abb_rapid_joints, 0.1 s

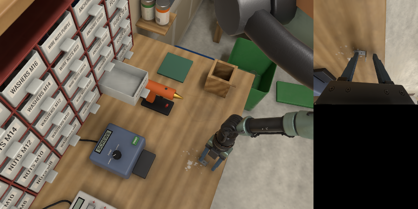R joints 131 58 -132 64 -87 40 88, 87 -327 22, 23 12 -97, -48 88 0, 44. Torso joints 943. Camera 374 -124 1025, -17 -44 -88, -94 35 0
MoveAbsJ [130.9,57.9,-132.0,63.6,-86.7,40.0,88.0], vmax, fine, tool0;
g_MoveTo 44.4;
Set_torso [943.1];

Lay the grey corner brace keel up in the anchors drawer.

g_MoveTo 4.4;
